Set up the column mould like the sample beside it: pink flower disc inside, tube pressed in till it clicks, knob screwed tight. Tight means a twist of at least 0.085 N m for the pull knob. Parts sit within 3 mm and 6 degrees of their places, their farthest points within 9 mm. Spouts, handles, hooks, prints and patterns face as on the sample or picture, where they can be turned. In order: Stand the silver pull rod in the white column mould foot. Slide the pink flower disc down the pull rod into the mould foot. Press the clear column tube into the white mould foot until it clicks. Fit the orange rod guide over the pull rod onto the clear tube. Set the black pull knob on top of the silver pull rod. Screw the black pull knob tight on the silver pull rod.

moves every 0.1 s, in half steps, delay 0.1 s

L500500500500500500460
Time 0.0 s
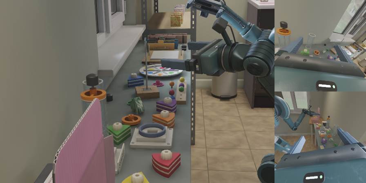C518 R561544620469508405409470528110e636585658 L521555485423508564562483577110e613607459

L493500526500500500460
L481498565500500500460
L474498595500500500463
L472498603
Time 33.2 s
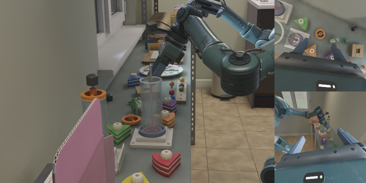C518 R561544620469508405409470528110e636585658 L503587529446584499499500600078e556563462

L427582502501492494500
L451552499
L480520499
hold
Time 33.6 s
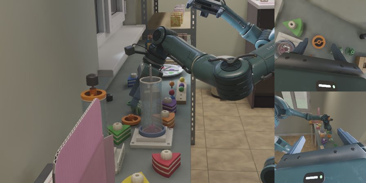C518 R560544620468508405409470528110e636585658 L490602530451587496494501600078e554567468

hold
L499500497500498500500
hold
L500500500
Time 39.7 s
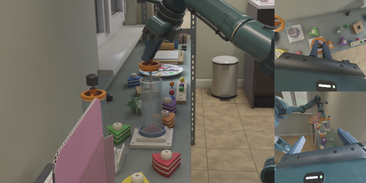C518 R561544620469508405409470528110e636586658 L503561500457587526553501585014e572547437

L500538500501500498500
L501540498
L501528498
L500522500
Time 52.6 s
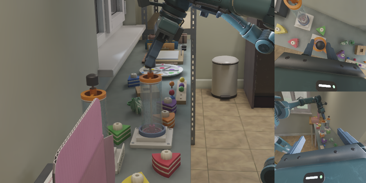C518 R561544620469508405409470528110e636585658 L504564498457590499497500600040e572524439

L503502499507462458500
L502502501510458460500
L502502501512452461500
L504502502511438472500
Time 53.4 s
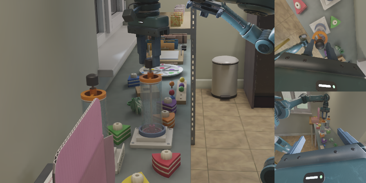C518 R561544620469508405409470528110e636585658 L505564498500600500424500565040e563516452

L500500500498396499500
L501500498500396500500
L500500500499396502500e504490500
L500500500498414499500
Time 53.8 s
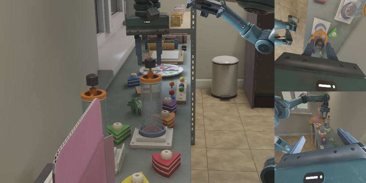C518 R561544620469508405409470528110e636585658 L505564498500600500400500506040e563515452

L500500500498442499500
L500500500500464500500
L500500500500470500500
L500500500500470500500
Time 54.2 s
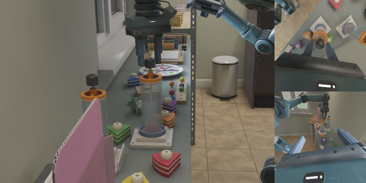C518 R561544620469508405409470528110e636585658 L505564498500600500411500454040e563514452

L499502502500470500500e504482505
L499502502500472500500e512452516
L500500500500480500500e514452516
L501498498
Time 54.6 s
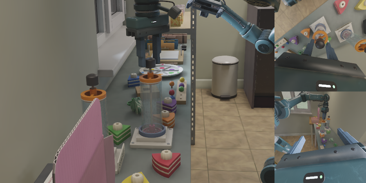C518 R560544620469508405409470528110e636585658 L505565499500600500424500435040e564510453

hold
hold
hold
L500500500500512500484
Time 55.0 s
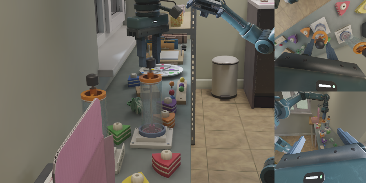C518 R561544620469508405409470528110e636585658 L505565498500600500427500432040e565507454

L500500500500530500500e493520492
L500500500500566500500e485546485
L500500500500596500500
L500500500502612501500
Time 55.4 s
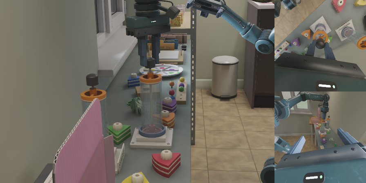C518 R561544620469508405409470528110e636585658 L505564498500600500413500451028e564511453

L502500501502616501493
L503502499502618501504
L503502499502618501500
L501502498502616501500
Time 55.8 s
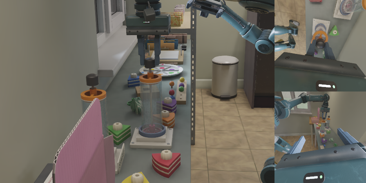C518 R561544620469508405409470528110e636585658 L505565498500600500404500529028e563515452

L500502500502616501500
L500502500502618501500e498504499
L500502500502618501500
L500502500502618501500
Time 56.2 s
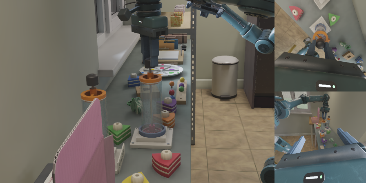C518 R561544620469508405409470528110e636585658 L505565498500600500457500590028e563517451

L500502500501616498500
L501502498501616498500e501504498
L501502498503616499500
L501502498503618499500
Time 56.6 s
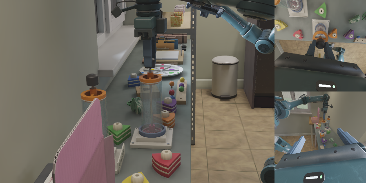C518 R561544620469508405409470528110e636585658 L505565498500600499528501596028e562518451

L498502499503618499500e500500500
L498502499501618498500
L500502500501616498500
L500502500501616498500e497506501
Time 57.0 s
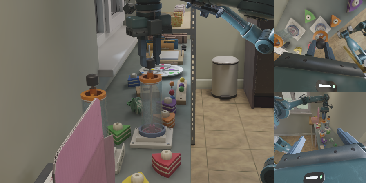C518 R561544620469508405409470528110e636585658 L505565498499600500594501533028e562519451

L500502500501618498500
L500502500501618498500
L500502500501616498500e500502500
L500504500501618498500
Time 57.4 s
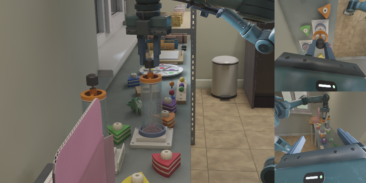C518 R561544620469508405409470528110e636585658 L505565498499600500593501462028e562520450

L499504502500618500500
L499504502500618500500
L500504500500616500500e499498502
L498504499500616500500
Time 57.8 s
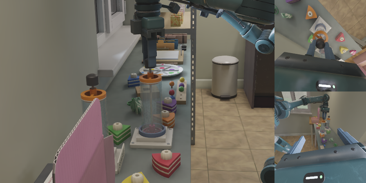C518 R561544620469508405409470528110e636585658 L505565498499600500524500403028e562521450

L500504500500610500500
L500504500500572500500
hold
L498504499
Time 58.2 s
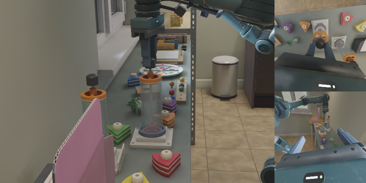C518 R561544620469508405409470528110e636585658 L505565498500600500455500411028e561522451

hold
L500500500500500500500
hold
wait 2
L500500500500500500510
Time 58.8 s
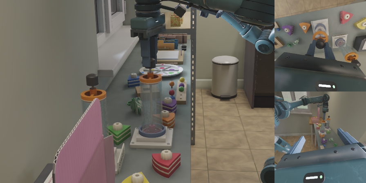C518 R561544620469508405409470528110e636585658 L505565498500600500453500412028e562522450

L500500500500500500507
hold
hold
hold
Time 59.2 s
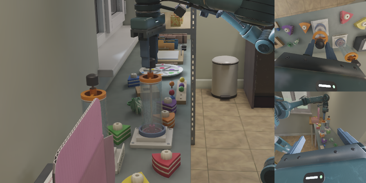C518 R561544620469508405409470528110e636585658 L505565498500600500453500412035e562522450

hold
L500502500498496499500
L500502500498460499500
L500500500498416499500
L501498498500390500500
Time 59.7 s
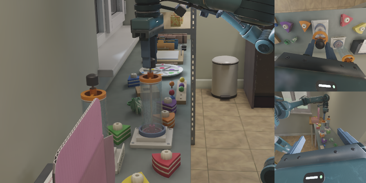C518 R561544620469508405409470528110e636585658 L505565498500600500470500405035e561522451

L501498498500386500500e503492499
L500500500500384500500
L500500500498382499500
L500500500498382499500
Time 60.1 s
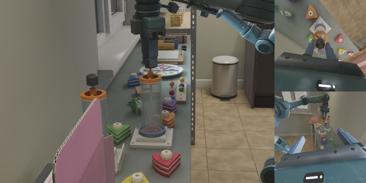C518 R561544620469508405409470528110e636585658 L505565498500600500539500408035e562521451

L500500500500382500500e502492501
L500500500500384500500
L500500500498384499500
L500500500498382499500
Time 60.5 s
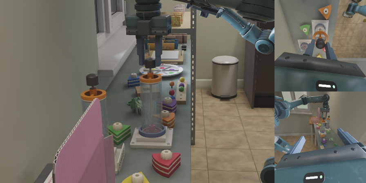C518 R561544620469508405409470528110e636585658 L505565498500600500597500477035e562520451

L500500500500382500500
L501500498500382500500e503490499
L500500500498384499500
L500500500498384499500
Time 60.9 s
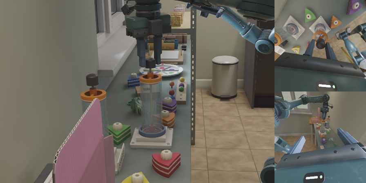C518 R561544620469508405409470528110e636585658 L505565498500600500582500558035e562519451

L500500500498384499500
L500500500500382500500e504492500
L500500500500382500500
L500500500498384499500
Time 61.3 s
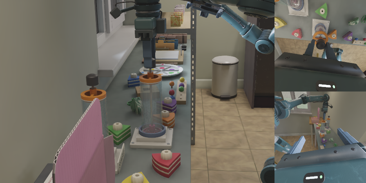C518 R561544620469508405409470528110e636585658 L505565498500600500512500599035e563517451

L500500500498384499500
L500500500498382499500
L500500500498382499500e504488502
L500500500498382499500
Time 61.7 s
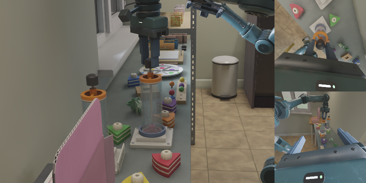C518 R561544620469508405409470528110e636585658 L505565498500600500443500582035e563517451

L500500500498384499500
L500500500498384499500
L500500500500382500500e504488502
L500500500500382500500
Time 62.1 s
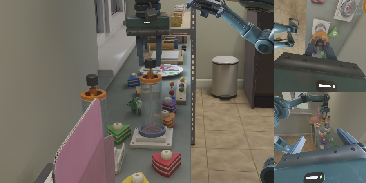C518 R561544620469508405409470528110e636585658 L505565498500600500401500514035e563515452

L500500500498386499500
L500500500498420499500
hold
L500500500500492500500
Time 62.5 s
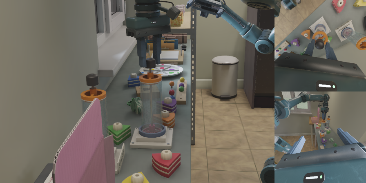C518 R561544620469508405409470528110e636585658 L505565498500600500420500441035e564513452

hold
hold
L502500501500510500489
L502500501500526500500
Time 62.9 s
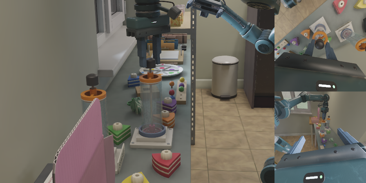C518 R561544620469508405409470528110e636585658 L505565498500600500420500440035e564513452

L502500501500560500500
L500500500502594501493
L500500500502612501500e499504497
L500500500502616501500
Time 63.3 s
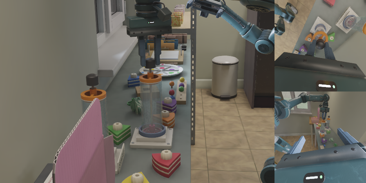C518 R561544620469508405409470528110e636585658 L505565498500600500401500485028e564514452

L499500502502618501500
L500500500502618501500
L500500500503618499500
L500500500503616499500e500502500
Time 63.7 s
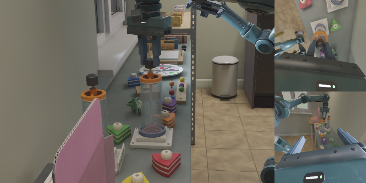C518 R561544620469508405409470528110e636585658 L505565498500600500423500563028e563516451

L499500502502616501500
L499500502502618501500
L499500502502618501500
L500500500502618501500
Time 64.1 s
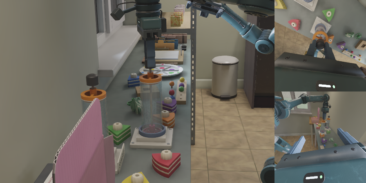C518 R561544620469508405409470528110e636585658 L505565498500600499495501600028e563517451

L502500501503616499500e502504496
L501500503503616499500
L501500503503618499500
L502500501503618499500
